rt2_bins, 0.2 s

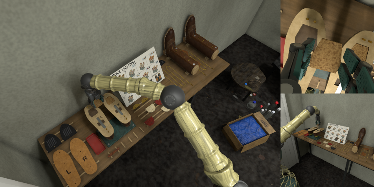R 959 -113 228, 1 1 -100, -5 -100 -1, 56. Base. Camera 298 115 1299, 39 -37 -84, -72 -70 -3

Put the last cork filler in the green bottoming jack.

0 129 133 128 128 128 128 149 128 128 128
